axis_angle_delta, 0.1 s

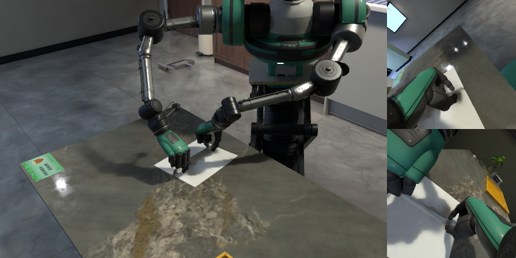R 467 -361 15, 1 0 -100, 56 83 1, 3, tips 15 33 124, 16 59 125, 7 44 68, -10 41 61, -22 40 55. L 331 -273 14, -1 -1 -100, 58 81 -1, 1, tips 15 -36 123, 16 -60 124, 7 -44 66, -10 -42 59, -22 -41 53. Camera 1533 -138 781, -86 -14 -49, -13 99 -5

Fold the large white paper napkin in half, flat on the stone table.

right position: 0.0 0.0 -0.2; rotation: 0.84 0.55 -0.01 0.4; gripper: 0.0; thumb: 0.0 0.5 -0.1; index: 0.0 -0.4 -0.1; middle: 0.0 0.0 0.2; ring: 0.0 0.0 0.1; little: 0.1 0.0 0.1
left position: 0.1 0.0 -0.1; rotation: -0.36 0.93 0.03 0.4; gripper: 0.0; thumb: 0.0 -0.5 -0.1; index: 0.0 0.5 -0.1; middle: 0.0 0.0 0.0; ring: 0.0 0.0 0.0; little: 0.0 0.0 0.0
